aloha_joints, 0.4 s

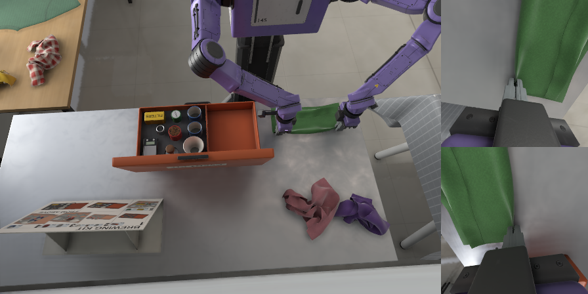R joints 94 8 56 93 -70 -66 10, 426 10 15, 0 0 -100, 100 1 0, 3. L joints 109 51 36 113 -79 -57 -16, 424 261 17, 1 -1 -100, -100 -1 -1, 5. Torso joints 838. Base. Camera 958 -257 1111, -40 2 -92, 7 100 -1
[1.901, 0.899, 0.628, 1.976, -1.386, -0.997, -0.285, 0.06, 1.637, 0.147, 0.979, 1.622, -1.215, -1.155, 0.177, 0.03, 0.838, 0.000, 0.000, 0.000]

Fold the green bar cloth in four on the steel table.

[1.986, 0.938, 0.611, 2.034, -1.333, -1.057, -0.285, 0.00, 1.707, 0.170, 0.992, 1.696, -1.173, -1.178, 0.205, 0.02, 0.838, 0.000, 0.000, 0.000]
